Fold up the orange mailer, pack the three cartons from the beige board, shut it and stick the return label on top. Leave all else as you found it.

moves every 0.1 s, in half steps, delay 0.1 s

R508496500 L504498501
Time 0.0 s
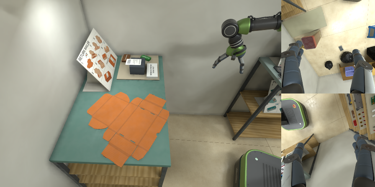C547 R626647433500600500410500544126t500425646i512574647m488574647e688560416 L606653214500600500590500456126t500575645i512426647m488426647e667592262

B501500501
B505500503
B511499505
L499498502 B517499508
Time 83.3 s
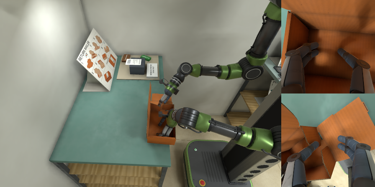C547 R530688404459590488546532583049t500467646i512533647m488533646e646637420 L524693361451587498509508599050t500534645i512467646m488468646e629638312

R474502474535468514500t500499500
R472504473538468513500 Lm500493502
R463506471538470513500
R457508469538472513500
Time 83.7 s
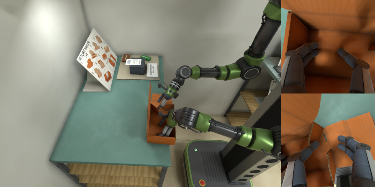C547 R526689400453588499528516595049t500467646i512533647m488533646e643637421 L525693361451587498510508599049t500534646i512467646m488468647e629638312

R465506476526480510500t500498499 Lm500492501
Lt500513501
R491502495
hold
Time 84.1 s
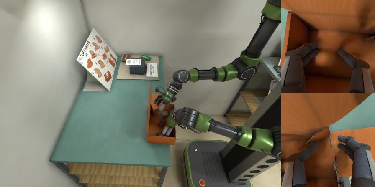C547 R521689397449586505519506598050t500466645i512533647m488533646e639638421 L524693361452587498510507599050t500534646i512467646m488468646e629638311

hold
hold
R511500512487510494500 Lm500492502
R528494520476518491500t500499501
R537480525470522489500 Lm500491502
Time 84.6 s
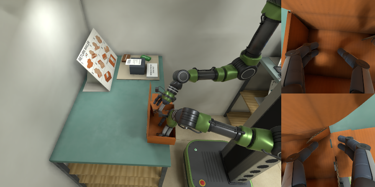C547 R522689398450587504522509597051t500465645i512533647m488533646e640638421 L524693361452587498510507599050t500534646i512467646m488468646e629638311

R539460525472520490500
R531428521475514493500
R531410523475510493500t500501500
R539420540471512492500
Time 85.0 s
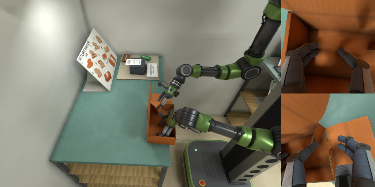C547 R528682401454589495532522592051t500465646i512533647m488533646e646637420 L524693361451587498509507599050t500534646i512467646m488467647e629638312

R555450563466516486500
R566486581463522483500 Lt500513500
R572512591462526481500
R570530590464528480500
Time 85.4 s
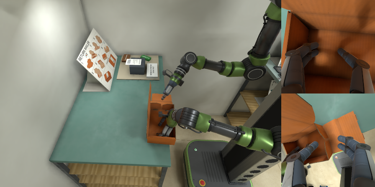C547 R538674411459590482542536583051t500465646i512533647m488533646e652636417 L524693361451587498509507599051t500535646i512467646m488467647e629638312

R566540589464530480500 Lt500511501m500490501
R559546585466532480500 Lt500507501m500495501
R556550582466532482500 Lt500498500i500503500m500502500
R555556572463530483500 Lt500493499i500506499m500506499
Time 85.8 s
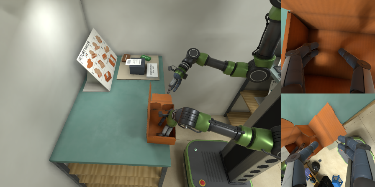C547 R549680425465589470559546566051t500465646i512533647m488533646e654636411 L524693362451587498509508599052t500536645i512467646m488467646e629638312

R553560561461528483500 Lt500492499m500507499
R549562549461526485500
R542564543461524485500 Lt500494500i500501500m500507500
R529568531460520487500 Lt500495500i500499500m500506500
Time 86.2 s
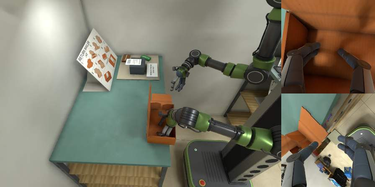C547 R557689434466583456572553545051t500465646i512533647m488533646e650636409 L524693362452587498509508599048t500534644i512473646m488465646e628638312

R513576520462516489500 Lt500497500i500498500m500505500
R498584506467510493500 Lt500498501i500497501
R487588494474506495500 Lm500504501
R475574476
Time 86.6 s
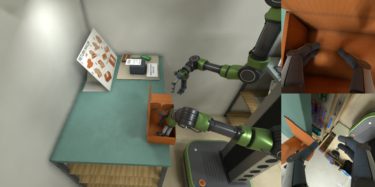C547 R560701437466574442578557527051t500465646i512533647m488533646e643637414 L524693362452587498509508599049t500534644i512471646m488465646e629638312

R469556462
R474532466
R486516477501502498500 Lt500499500i500499500
hold
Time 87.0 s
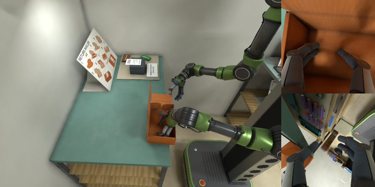C547 R556710432467572439579557524051t500465646i512533647m488533646e641637417 L524693362452587498509508599049t500534645i512470647m488465646e629638312

Lm500503500
hold
Lt500498501m500504501
Lt500497500i500501499m500505500
hold
Li500501500
R499498498
Lt500496500i500501500m500506500
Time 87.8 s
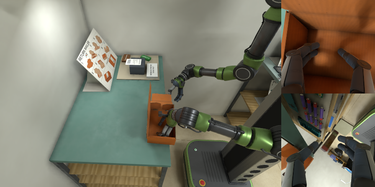C547 R555710432466572439579557523050t500466646i512533647m488533646e641637417 L524693362452587498509508599049t500534644i512470646m488465646e628638312

hold
hold
R496472493
R495442488
R495412482503498503500t500500499
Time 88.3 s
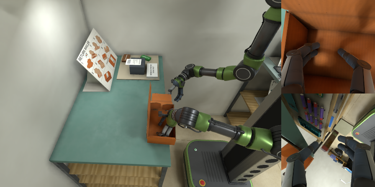C547 R555708432466572439579557523050t500466646i512533647m488533646e643637416 L524693362452587498509508599049t500534644i512471646m488465646e628638312

R493396479507494506500
R488396470513486512500 Lm500506500
R481406464519478520500
R477424458525472524500
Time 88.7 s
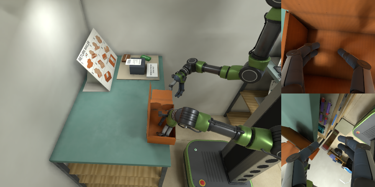C547 R554692428466574441576558529049t500467645i512533647m488533646e649637411 L524693362452587498509508599049t500534644i512471646m488465646e628638312

R473440457528470527500t500499501
R469454454527470528500
R466464453529470529500t500498501
R462472450529472529500
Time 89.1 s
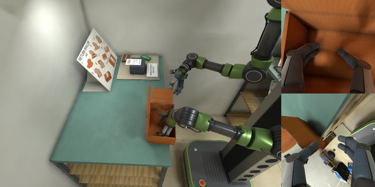C547 R550682422464577447561562549050t500466645i512533647m488533646e651636412 L524693362451587498509508599049t500534644i512471646m488465646e628638312

R461478447529472529500
R461484441530474527500
R465490434526474524500
R471496432520480518500
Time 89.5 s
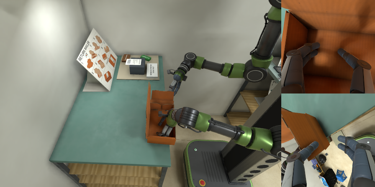C547 R544679413460579455542560568050t500466646i512533647m488533646e651636415 L524693362452587498509508599049t500534644i512471646m488465646e628638312

R481504434513486512500
R485512442509492507500
R490522447505494505500
R492534454505492504500
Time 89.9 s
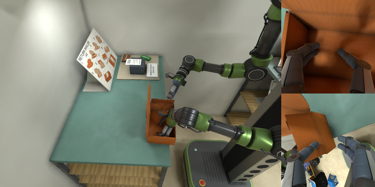C547 R540679404457580458532557576048t500468645i512533647m488533646e652636417 L524693362451587498509508599049t500534644i512471646m488465646e628638312

R492540460505490504500t500495500
R493532475
R496522486t500497500
hold
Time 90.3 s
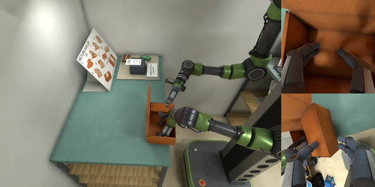C547 R539684398457580458528556578052t500464645i512533647m488533646e651637418 L524693362452587498509508599049t500534644i512471646m488465645e628638312

R499506498500500500500t500499501
Rt500500501
Rt500501501
hold
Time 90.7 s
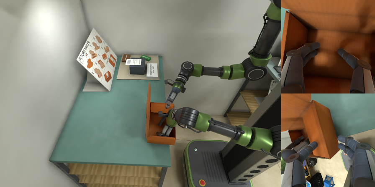C547 R539685398457580457527556578052t500464646i512533647m488533646e651637418 L524693362451587498509508599049t500534644i512471646m488465645e628638312

Rt500502500
hold
Rt500502500
R497500495509502498500t500503499i500498499m500498500
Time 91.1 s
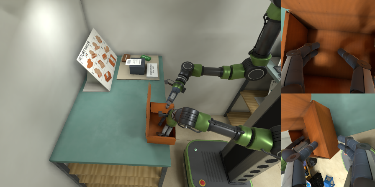C547 R539685398457580457527556578052t500464646i512533647m488533646e651637418 L524693362451587498509508599049t500534644i512471646m488465645e628638312

R493496488523502494500t500506499i500495499m500496500
R490492483535504493500t500506499
R489492478542506491500t500505499i500496499m500496499
R491496481545504496500t500504500i500496500m500496500
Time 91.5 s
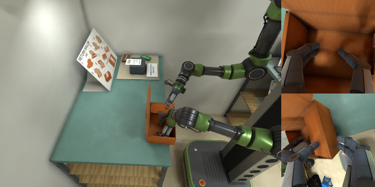C547 R539684397459585468529546584043t500470645i512529646m488530646e652637419 L524693362451587498509508599049t500534644i512471646m488465645e628638312

R492506483546502498500t500498501i500501501m500501500
R494514486547498503500
R495520488546498505500t500496502
R496522491544496506500t500500501i500499500m500499500
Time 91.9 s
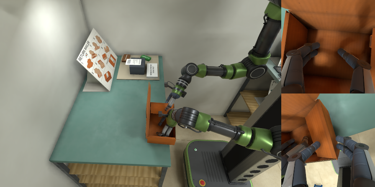C547 R538685395459591491531523592043t500469645i512529647m488530646e651637422 L524693362451587498509508599049t500534644i512471646m488465645e628638312

R496522493540496505500t500506499i500495499m500495499
R497522497534494505500
R496524501526492503500t500506498i500495499
R497524503520492504500m500495500
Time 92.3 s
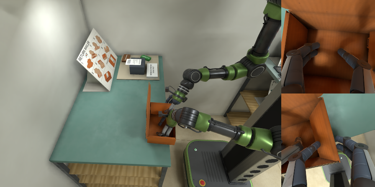C547 R537688394456589509528504596036t500473645i512525646m488528646e650637423 L524693362451587498509508599049t500534644i512471646m488465645e628638312

R498522506516492502500t500503500i500498500
R498518508510492503500i500498500m500496500
R497514510506492502500i500498500
R497512512501492502500t500503500i500497500m500497500
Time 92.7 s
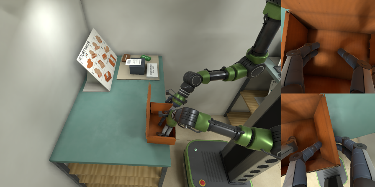C547 R537690395454588515523496597030t500476644i512523646m488524646e650637423 L524693362451587498509508599049t500534644i512471646m488465645e628638312

R497508512499492502500t500503500
R497506512t500503500i500498500m500498500
R497506512498494501500t500503500i500498500m500498500
Rt500504500i500498500
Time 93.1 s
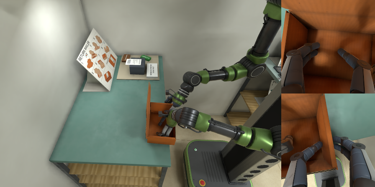C547 R537691396452587513520496598027t500477645i512520646m488521646e651637423 L524693362451587498509508599049t500534644i512471646m488465645e628638312

R496506507499496502500
Rt500505499i500498500m500498500
Rt500506498m500498499 Lt500495500
Rt500507498i500498499m500498499
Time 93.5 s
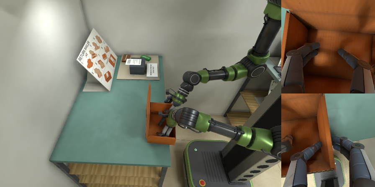C547 R537691397451587511517498598026t500476645i512518646m488519646e651637423 L524693362451587498510507599049t500535644i512471646m488466645e628638312

R498502501500500500500t500508498i500498499m500498499 L498502501500500500500
Rt500509498i500497499m500498500
Rt500509498m500497500
Rt500509498i500495499m500495499 Lt500497500
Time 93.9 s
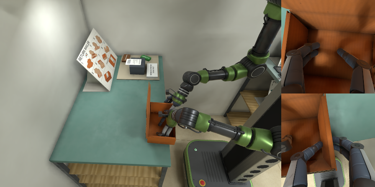C547 R536691397451587511517498599021t500480644i512517645m488518645e651637423 L524693362451587498509507599044t500531644i512471646m488468645e628638312

R502500501t500509497i500493498m500493498 L502502501
Rt500510497i500491498m500492498 Lt500500501i500499501m500501501
R503502503501502498500t500511496i500491497m500491497 L507508498t500504501i500498501m500499501
R503502505501504498500i500490497m500490497 L509512498501500498500t500505501i500496501m500497502
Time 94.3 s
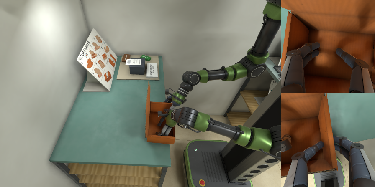C547 R536691397451587511517498598020t500481644i512517645m488518645e651637423 L524693362451587498509508599042t500529645i512470646m488469646e628638312

R502502507t500512496i500489497m500490497 L509516498t500506501i500497500
R501502504501504498500t500513496m500490497 Lt500506501
R502500501500500500500t500515495i500490496m500490496 L502500501500500500500t500506501m500496502
Rt500516494i500489496m500489496 Lt500507501m500495502
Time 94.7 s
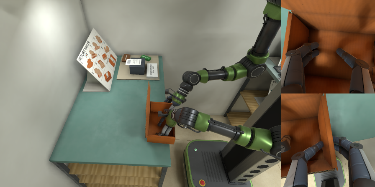C547 R536691397452587512519497598019t500480644i512515646m488517645e651637423 L524693362451587498509508599045t500531645i512467647m488470646e628637312

Lm500494502
Rt500517493i500488495m500488495
hold
Rt500518493i500487495m500486495 L502502499m500496500
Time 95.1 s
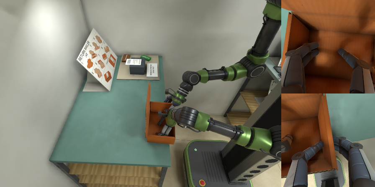C547 R536691397452587511518497598018t500481644i512516645m488517645e651637423 L524693362451587498509508599052t500536646i512467647m488467647e628638312

Rt500519492i500486494 Lm500496500
Ri500485494m500485494 Lt500501500m500496500
R501500502t500520492 L502504499
R498500506500502500500t500519492 L502508499t500499500m500499500
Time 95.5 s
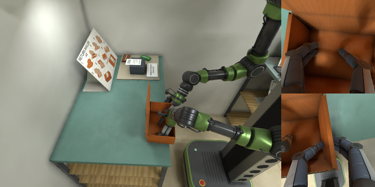C547 R536691397452587511518497598017t500482644i512515645m488516645e651637423 L524693362451587498510508599054t500537646i512467647m488465647e628638312

R498502508t500515495i500488496m500488496 L502512499
R497502510t500513495i500489496m500489496 L502514499
R497500510492502500500t500514495i500489496m500489496 Lt500498500m500501500
R497500510483502501500t500517493i500488495m500488495 Lm500502500
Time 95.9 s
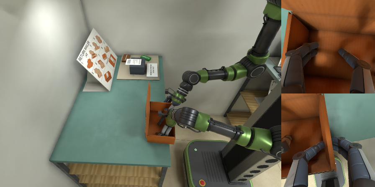C547 R536692398452587511519498598012t500484643i512512645m488514645e651637423 L523693362450587498510507599054t500536645i512467647m488464647e628637312

R497498510477502502500t500519491i500487494m500487494
R498498508472500503500t500520490i500487494m500486494 Lt500497500m500503500
R498496506470500504500t500521490i500486494m500484493 L503514497m500504500
R499494504470500504500t500513495i500491497m500489496
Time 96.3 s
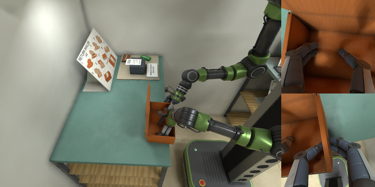C547 R536692399452588501520510598004t500488642i512508643m488511643e652637421 L523693362451587498510507599053t500536645i512467647m488463646e628638312

R499494504470502504500i500492497 Lt500497500m500506500
R499494504472502504500t500516493i500491497m500487495
R499494502478500504500t500519490i500489495m500484493 Lm500507500
Lt500496501
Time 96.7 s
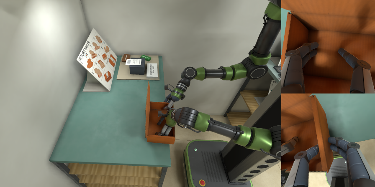C547 R536692399450586487520526595005t500487643i512507643m488511644e652636420 L523693362450587498509507599053t500535645i512467647m488464646e628638312

R500494500t500521489i500489495m500483493 Lm500508501
hold
Lm500508500
Lt500496500m500509500
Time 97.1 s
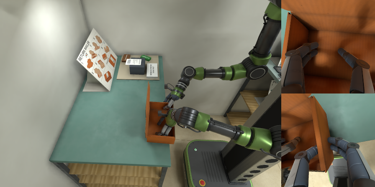C547 R536691399449585484519529594005t500487643i512507643m488512644e652636420 L523693362450587498509507599052t500535646i512467647m488465647e628638312

R501496498502502501500 Lm500509499
R499498498513502499500
R499500496521500498500 Lm500509499
R499500496528500497500 Lt500496499
R497500495532500497500 L505504495t500499499i500497500m500506499
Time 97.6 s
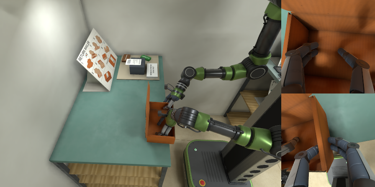C547 R535692399450586491519522596004t500488643i512507643m488511644e652636421 L523693362450587498510507599051t500534646i512467647m488466647e628638312

R497502495532500497500 L507478496m500505499
R497502497528500497500 L516446496t500501500i500498500
L528406497t500502500m500499500
R502500501509500498500t500517492i500489495m500485494 L535394502504502501500t500495500i500508500m500505500
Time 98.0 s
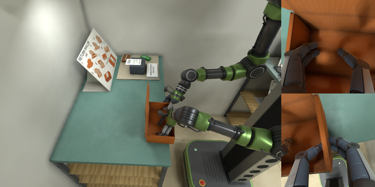C547 R535692399452587505519505598004t500489643i512508644m488511644e651637422 L524689362451587498510508599049t500533645i512465647m488471646e630638311

Rt500519490i500486494m500483492 L531406515512506503500i500512500m500504500
Rt500514494i500490496m500486495 L517436534520512504500t500493500
Rt500511495i500492497m500489495 L497466555530518504500i500505500m500504501
L483488574538522505500t500496500i500503500
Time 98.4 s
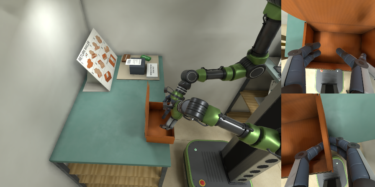C547 R535692399452587507519503598004t500489643i512509644m488511644e650637422 L529675365450586506513501599036t500528645i512475647m488474646e632638310

Rt500512495 L474498586544522506500i500502500m500501500
Rt500513494i500491496m500488494 L472502592546520507500t500491498i500508498m500506498
Rt500516493i500489495m500486494 L471504594546518507500t500499500i500501500m500502500
Rt500518491i500487494m500484493 L474510590544514506500t500494499i500504499m500505499
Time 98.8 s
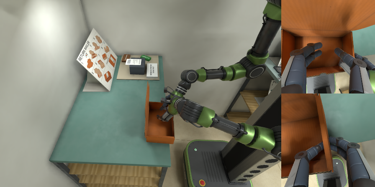C547 R535692399452587507519503598004t500488643i512509644m488511644e650637422 L524675379450581531525479595027t500522645i512479646m488478646e627637312

Rt500519490i500486493m500483492 L480522578538510505500t500503501i500497501m500498501
Rt500518491i500487494 L486532558529506502500t500502501
Ri500486494 L493540533518502501500
R502502499502500501500t500519491m500482492 L496542513
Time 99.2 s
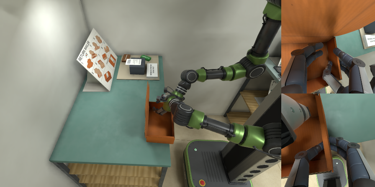C547 R535692399452587507519503598004t500489643i512508644m488510644e651637422 L521678392451572549531462587028t500523645i512478646m488478646e622637315

R502502499504500501500 L499538498
R502502499506500500500 L499534489
R502504499507500498500 L502540484
R501504498509500498500 L502540484t500496499
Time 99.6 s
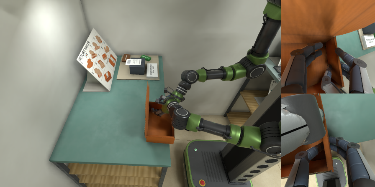C547 R535692399452587509519500598004t500489643i512508644m488510644e650637422 L520682392450569552531458585034t500529646i512477647m488477647e621637315

R501504498509500498500 L503538488t500492499
Lt500488499
Lt500485499
Lt500482498
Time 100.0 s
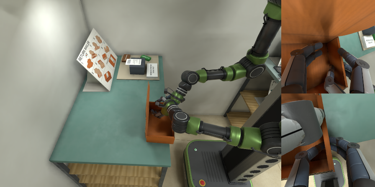C547 R535692399452587513519496598004t500489643i512509644m488510644e650637422 L520683391450568554531456584040t500535646i512477647m488477647e621637315

Lt500480497
Lt500478497
Lt500477496
R502504501501500498500 Lt500475495
L505534497t500474495
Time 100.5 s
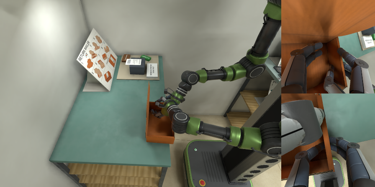C547 R535692399452587513519496598004t500489643i512509644m488510644e649637422 L520683391450567555531455584038t500532647i512477647m488477647e621637315

L505532497t500473494
L506518502t500472493
L507500506t500477494i500494500m500494500
R500500500496500499500 L507488496482498497500t500487496i500486500m500486500
R499498502494500500500 L510480478474494497500t500492496i500485500m500485500
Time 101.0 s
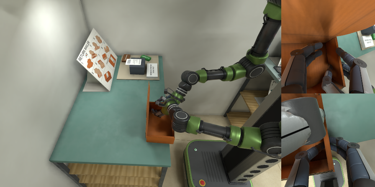C547 R535692399452587513519496598004t500489643i512508644m488510644e650637422 L521682393450568553531456584035t500527646i512475647m488475647e621637315

R497494503489500501500 L514474456468490495500t500499497i500489500m500489500
R496492505489500501500m500480490 L519468441462486494500t500503499
R496494507491500502500 L522468429460482493500t500502499
R499494504 L521468427458482494500t500509501
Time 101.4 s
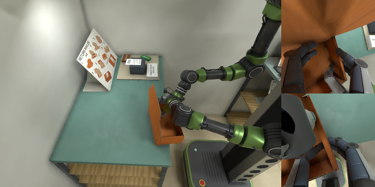C547 R534691399452587508518501598004t500488643i512508644m488509644e650637422 L522679386450578539525470592046t500525644i512463647m488462647e625637313

Ri500485493m500485493 L519472426458482492500t500512502
Rt500518491i500487494m500486493 L516472428458482492500t500511502
Rt500514494i500491496m500490495 L516472428458480492500t500507501
Rt500513494 L518474430460482493500
